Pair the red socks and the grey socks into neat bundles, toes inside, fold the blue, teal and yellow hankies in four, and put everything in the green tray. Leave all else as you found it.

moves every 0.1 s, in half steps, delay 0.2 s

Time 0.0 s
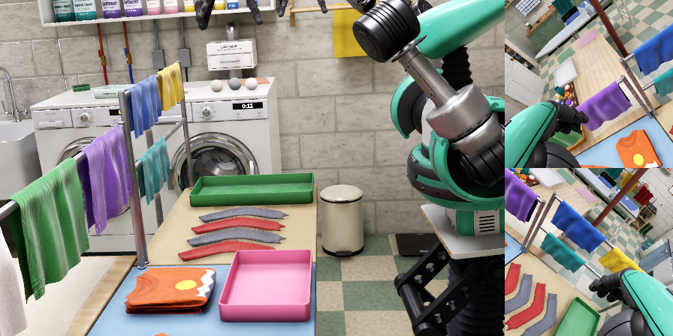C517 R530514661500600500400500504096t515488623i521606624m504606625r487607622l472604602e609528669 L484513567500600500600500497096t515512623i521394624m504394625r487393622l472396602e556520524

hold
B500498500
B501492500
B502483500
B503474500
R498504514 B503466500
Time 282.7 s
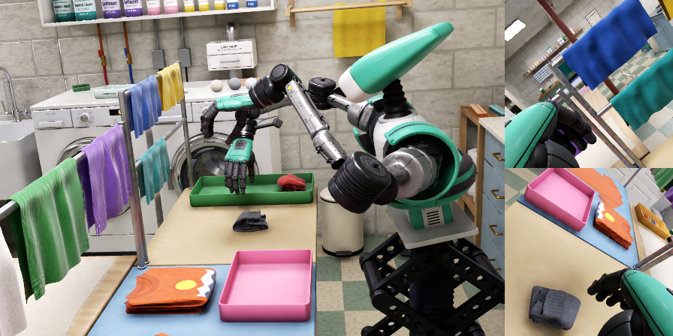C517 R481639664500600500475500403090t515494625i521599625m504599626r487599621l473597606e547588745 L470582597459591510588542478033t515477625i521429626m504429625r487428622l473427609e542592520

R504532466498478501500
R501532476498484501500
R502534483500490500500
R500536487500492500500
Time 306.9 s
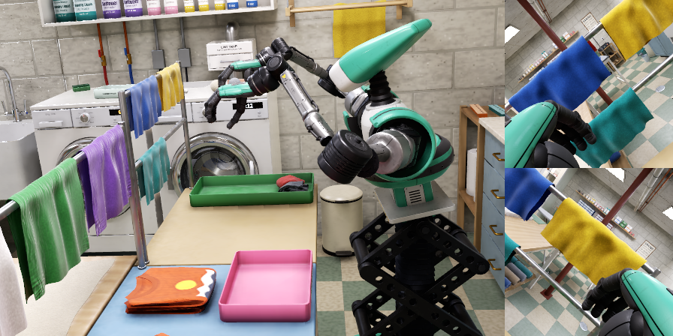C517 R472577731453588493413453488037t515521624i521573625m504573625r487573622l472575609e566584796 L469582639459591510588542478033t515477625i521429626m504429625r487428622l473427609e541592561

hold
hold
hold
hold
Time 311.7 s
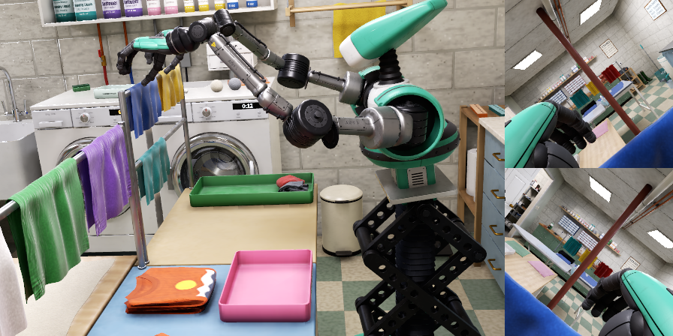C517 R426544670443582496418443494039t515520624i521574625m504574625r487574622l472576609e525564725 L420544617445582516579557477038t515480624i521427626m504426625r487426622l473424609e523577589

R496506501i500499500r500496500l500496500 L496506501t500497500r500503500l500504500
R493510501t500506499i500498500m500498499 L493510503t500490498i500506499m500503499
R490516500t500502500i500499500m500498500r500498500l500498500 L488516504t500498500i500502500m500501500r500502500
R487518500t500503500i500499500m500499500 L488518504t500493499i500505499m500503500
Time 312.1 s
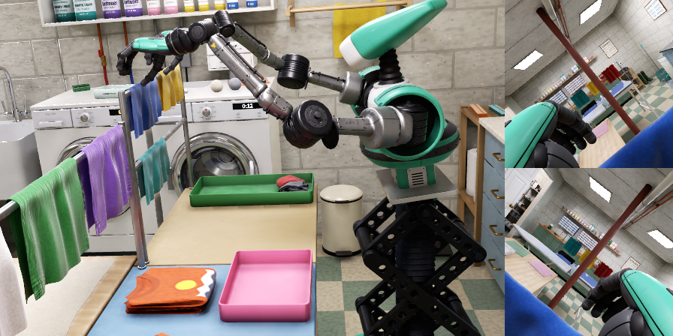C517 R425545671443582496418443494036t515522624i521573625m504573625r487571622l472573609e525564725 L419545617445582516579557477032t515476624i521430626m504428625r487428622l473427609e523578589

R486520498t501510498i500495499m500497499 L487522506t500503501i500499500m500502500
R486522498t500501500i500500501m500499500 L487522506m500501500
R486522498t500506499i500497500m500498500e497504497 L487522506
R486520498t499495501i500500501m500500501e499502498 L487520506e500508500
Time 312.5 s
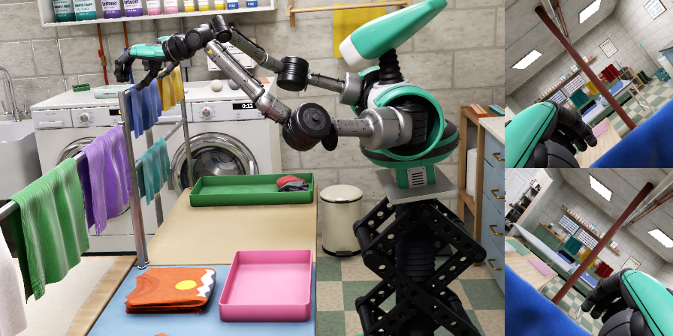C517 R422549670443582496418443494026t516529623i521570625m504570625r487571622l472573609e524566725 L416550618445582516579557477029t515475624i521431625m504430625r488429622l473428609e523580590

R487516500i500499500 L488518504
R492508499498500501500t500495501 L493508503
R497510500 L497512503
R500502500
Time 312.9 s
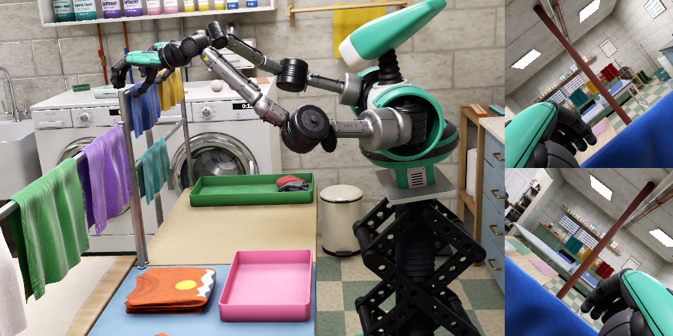C517 R419553670443582496418443494030t515525624i521570626m504570625r487571622l472573609e524567724 L413554619445582516579557477031t515476625i521431625m504430625r488429622l473428609e522581590

hold
hold
L502498499
hold
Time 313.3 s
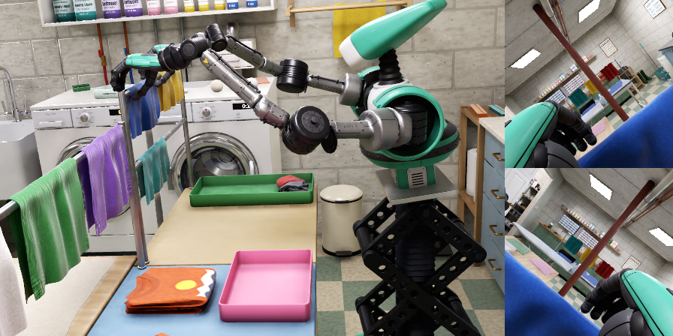C517 R419554670443582496418443494031t515524624i521570625m504570625r487571622l472573609e524568725 L413554620445582516579557477031t515476625i521431625m504430625r488429622l473428609e522581590

hold
L502496499
hold
L503498500
hold
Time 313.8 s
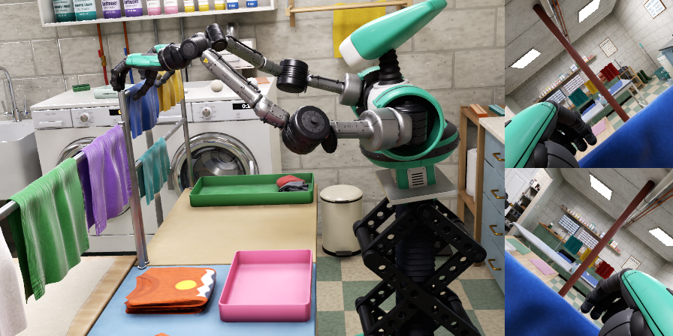C517 R419554670443582496418443494031t515524624i521570625m504570625r487571622l472573609e524568725 L413554619445582516579557477031t515476625i521431625m504430625r488429622l473428609e522581590

hold
hold
hold
hold
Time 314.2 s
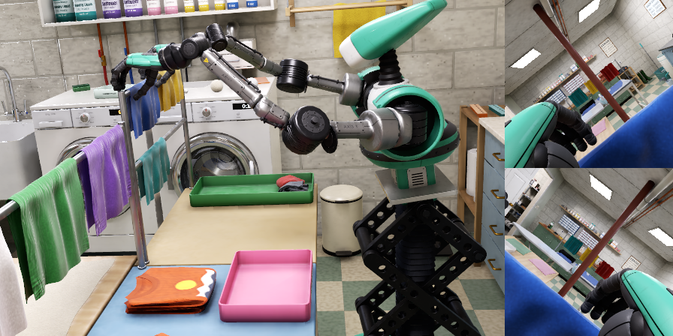C517 R419554670443582496418443494031t515524624i521570625m504570625r487571622l472573609e524568725 L413554619445582516579557477031t515476625i521431625m504430625r488429622l473428609e522581590

hold
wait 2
R500500500t500503500i500496500m500496500r500497500l500496500 L500500500t500496500i500503500m500503500r500504500l500503500
Rt500505500i500495500m500495500r500495500l500495500 L498502501t500494500i500505500m500505500r500505500l500505500
Rt500505500i500494500m500495500r500495500l500495500 Lm500505500r500506500l500505500
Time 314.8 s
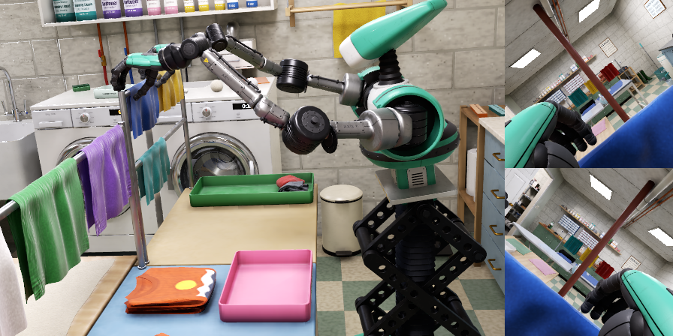C517 R419554670443582496418443494031t515524624i521569625m504570625r487571622l472572609e524568724 L413554619445582516579557477031t515476625i521431625m504430625r488429622l473428609e522581590

R500500500t500504500i500494500m500494500r500495500l500495500 L498502501t500495500i500505500m500505500r500506500l500505500
Rt500504500i500494500m500495500r500495500l500495500 Lt500495500i500505500m500505500r500506500l500505500
Rt500504500i500494500m500494500r500495500l500495500 Lt500494499i500505500m500505500r500506500l500505500
Rt500505500i500493500m500494500r500495500l500495500 Lt500493499i500505500m500505500r500506500l500505500
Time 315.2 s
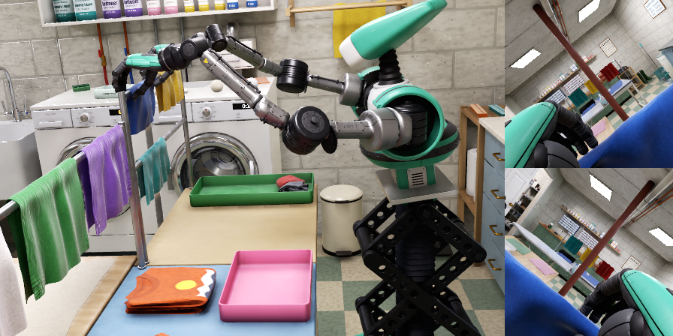C517 R419554670443582496418443494018t515529625i521563626m504562626r487564622l472565609e524568724 L413554619445582516579557477020t515471625i521437625m504436625r487437622l472434609e522581590

Rt500506500i500496499m500494500r500495500l500495500 Lt500497499i500506500m500505500r500506500l500505500
Rt500503499m500493499r500495500l500495500 L500498500i500507499m500505500r500506500l500505500
R500500500t500505498i500495498m500497498r500494500l501495500 L502496499i500508499m500506500r500506500l500505500
R501498502t500510498i499491498m500496498r500493500l501494500 Li500504499m500507499r500506499l500505500
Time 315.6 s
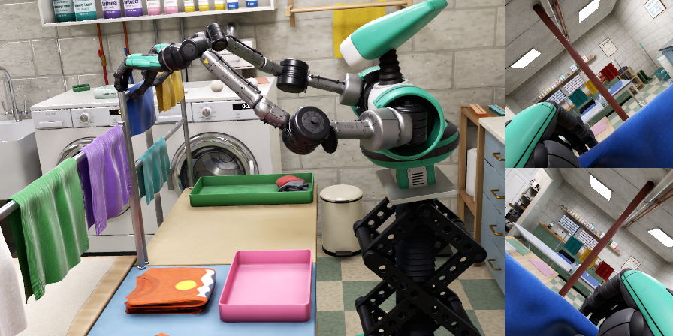C517 R419553670443582496418442494016t515529626i521562627m504559627r487558622l472559609e524567724 L413554619445582516579558477016t515472625i521440627m504442626r487445622l472441609e522581590

R504496502t501515496i499489497m500495497 L504496499m500508499r500507499l500506500
R506494501t501518496i499488497r501496498l500497500 L506494498t500494499i500505498m500503498r501505499l500505500
R506494501t501518495r501494498 L507492497t500489498i499508498m500504497
R508492501r501495498 L509492498t500484496i499510497m501506496r501505498
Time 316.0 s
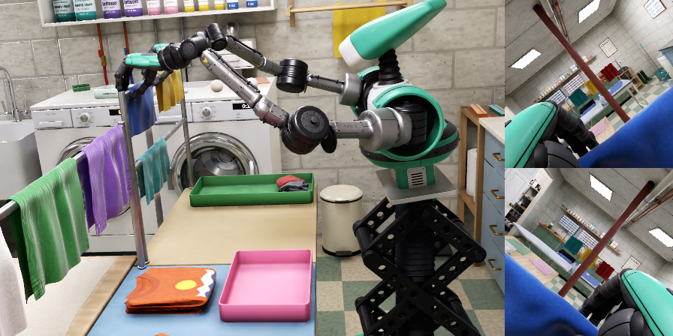C517 R419553670443582496418443494016t515528625i521560627m504558626r487555623l473553609e524567724 L413554619445582516579558477016t515474625i521441626m504444628r486448623l472448609e522581590

R510490500m501495498 L510490497t501482495i499511496
R511490501 L510488497l500501500
R511488501 L513488497m500507497
R513486500i499488496 L513486497
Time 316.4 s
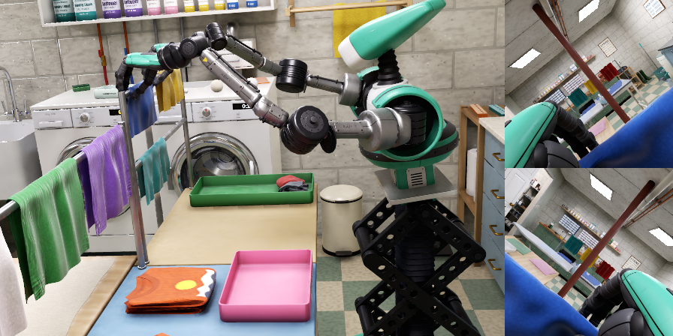C517 R419553670443582496418443494015t516528626i521560627m504557626r487554623l472552609e524567725 L413554619445582516579557477015t516473625i521442626m504444627r486449623l472450609e522581590

L513484497
R514486499t500519495m500495498 Li499511497
R513488500 L516484497
R508494501t500514497i500493498m500497499 L513486497
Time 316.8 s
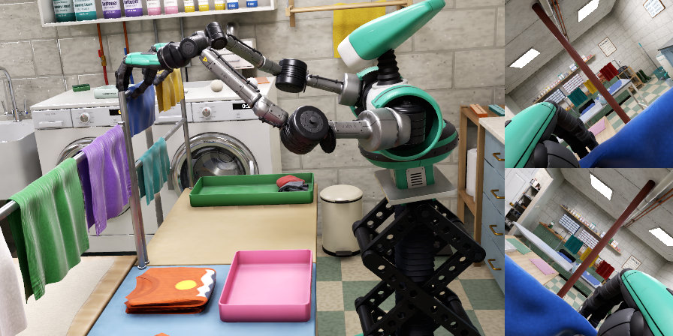C517 R420552670443582496418443494014t516528626i521559627m504557626r487553623l472552609e524567725 L413553619445582516579557477015t516472625i521442626m503444627r486449623l472451609e522580590

R501500502t499506498l500499500 L506496498t499488497i500509497r501504498
R497502500t500507498i500496499 L497502500i500505498
R497500503t500508497i500494498m500497499l500499500 L497500500
R501496502t500509497m500496499l500499500 L500498500t499493498i500506498
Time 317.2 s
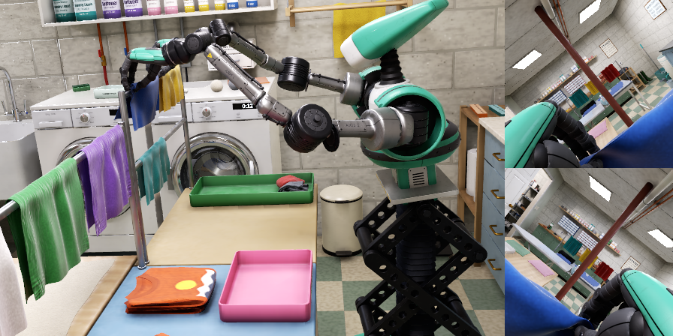C517 R422550670443582496418443494001t516538624i521553625m504554625r488550621l472551609e524566725 L416551619444582516578558477000t517463623i521448625m504449624r488454621l472451609e523580590

Rt500510497 Lt499492498
R502496499i499494498 L502496499m500502500
R503496500l500499500 L502494499t499495499i499505498
R506494501i499493498 L504492499t499496499
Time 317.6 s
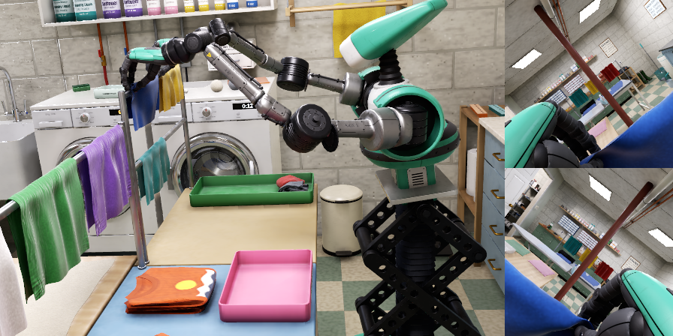C517 R422550670443582496418443494000t516538624i521553625m504554625r488550621l472550609e524566725 L416550619445582516579557477000t517463623i521447626m504449625r488454621l472451609e523580590

R506494501m500496498 L503494500t499497499i500504499
R503494500t500511496 L503494500i500504499
Ri500493497
hold
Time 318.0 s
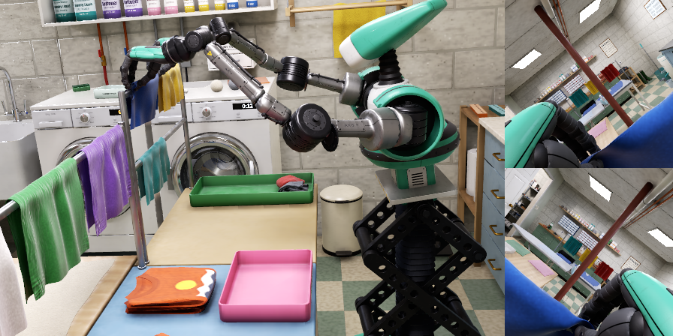C517 R422549670443582496418443494000t516538624i521553626m504553625r488550621l472549609e524566725 L416549618445582516579557477000t517463624i521448626m504450625r488454621l472451609e523579589

L500500500
hold
hold
hold
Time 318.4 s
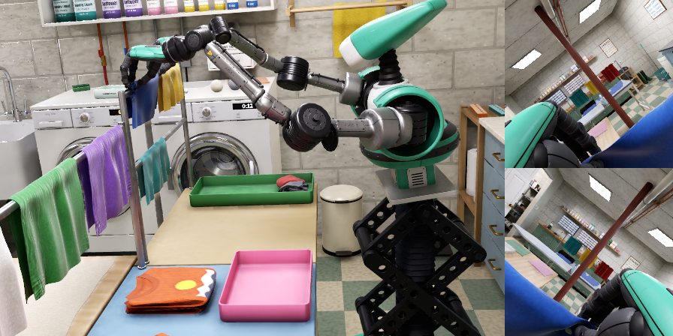C517 R422549670443582496418443494000t516538624i521553626m504553625r488550621l472549609e524566725 L416549618445582516579557477000t516464624i521449625m504450625r488454621l472451609e523579589

L500500500
hold
hold
L501500502
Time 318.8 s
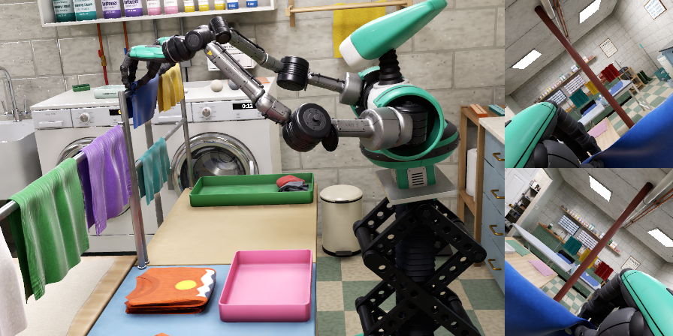C517 R422549670443582496418443494000t516538624i521553626m504553625r488550621l472549609e524566725 L416549618445582516579557477000t517464624i521449625m504450625r488454621l472451609e523579589

hold
hold
hold
hold
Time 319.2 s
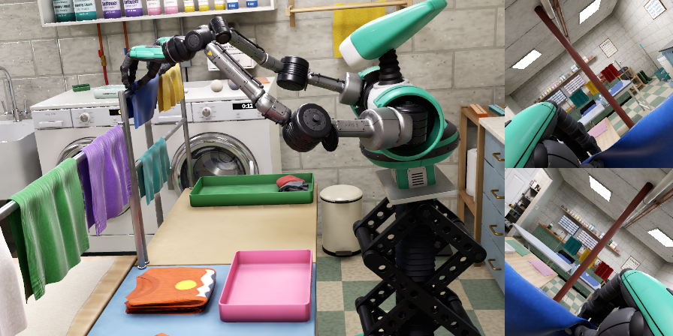C517 R422549670443582496418443494000t516538624i521553626m504553625r488550621l472549609e524566725 L416549619445582516579557477000t516464624i521449625m504450625r488454621l472451609e523580589

R503484500t500513496i499491497m501496499r500499500 L500484500t499495499i500504499
R503470500t501519492i499488495m501494497r500498499 L502470499t499492498i499505498m501503499
R506460501500500497500t501520492i499487495e515466477 L507460499499500498500i499506498
R507460499m500494497e520460477 L510458500t500491498
R512458498500500497500e522460480 L511458501500500497500
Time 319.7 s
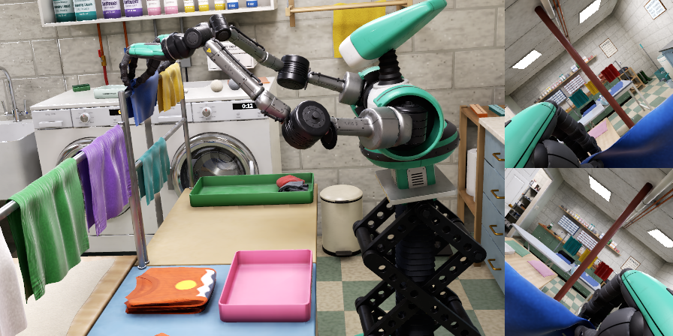C517 R423545670443582496418443494000t517539624i521553626m505552625r488548621l472549609e526562723 L416546618445582516579557477000t516463624i521449626m504449625r488454621l472451609e523575591

R514462499t501521492e519462479 L513460500500500497500t500491497m500504498
R517462502500502497500e519466482 L516462497499500498500i500508497m500505498
R521466501502502496500e519474485 L520466499497500497500
R532464502499500496500t501521491 L531464501497500497500
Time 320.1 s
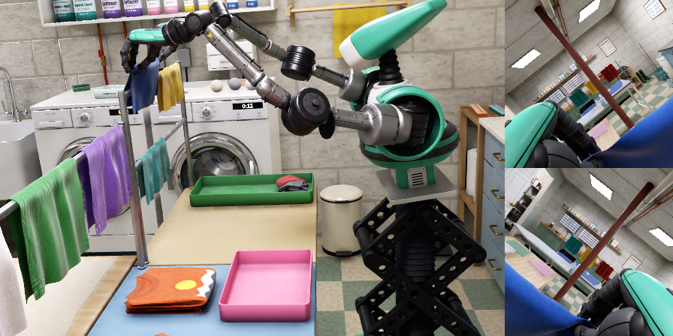C517 R425537670445583496417445494000t517539624i522553626m504552625r488548620l472549609e530554718 L419538618447583516580556477000t516463624i521448626m504449626r488454621l472451609e523569595

R544472503501500494500m500493497 L542470505498500494500
R550474508501500494500 L551474506498498494500
R553480509501500494500 L555478507498500494500
R549494510501500494500i498486494 L552492507498500494500t500488496i499508497
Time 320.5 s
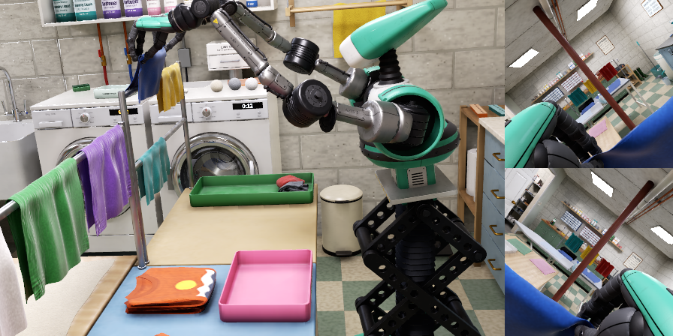C517 R432531671448585497415448494000t517539624i522553626m504552625r488548620l472549609e532550721 L426531619449585515582553476000t517463624i522449626m504450626r488454621l472451609e525565593

R543508509501500494500 L545504508499500493500t500486496i499509497m500505498
R539528510499500493500 L539522510t500484494i498510496m500506497r500501500
R537544511499500493500i498486495 L537540511499500496500t500482493i498512495
R534558514501500494500 L534556514498500494500t501479492i498513495m501507497e509546460
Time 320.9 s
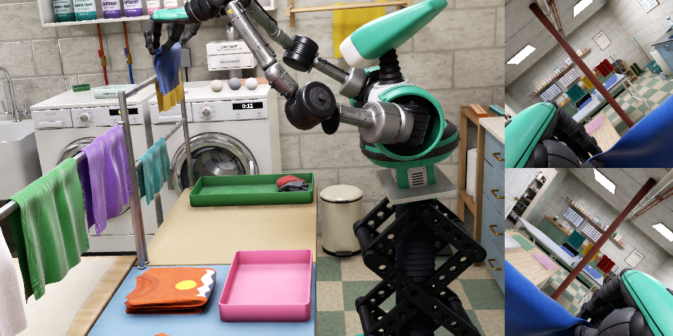C517 R442530673450587497413450494000t517539624i522553626m503552625r488548620l472549609e531551731 L436530620452587513584550476000t517463624i522449626m504450626r488454621l472451609e526569588

R531566513501500494500e494532559 L531566513i499514494m501508496r500501499
R524572514501500494500t501522491e494530553 L526570513499502496500
R517564512501498494500 L520564512499502496500t502479491
R510570510m501493497 L512568511
